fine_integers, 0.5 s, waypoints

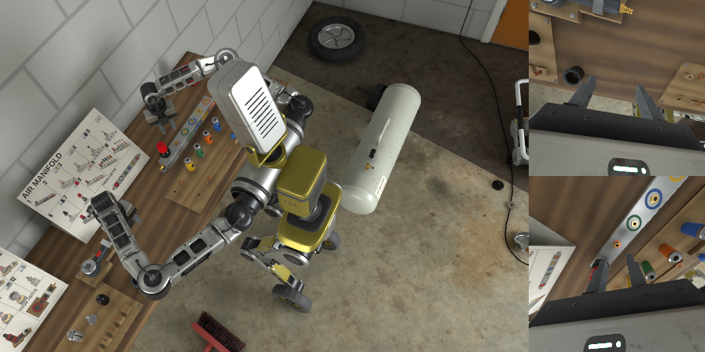R 530 -43 942, 1 0 -100, -62 -78 0, 33. L 399 375 957, 0 0 -100, 0 -100 0, 70. Base. Camera -395 591 2234, 32 -40 -86, -88 -46 -12
52959,-4272,94164,-29624,10367,-80,3274,39899,37469,95749,-31407,4,-18,6963,0,0,0

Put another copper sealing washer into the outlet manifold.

48120,2602,94023,-31399,-137,1136,3274,39915,37457,95758,-31407,5,-19,6964,4,-2,-1
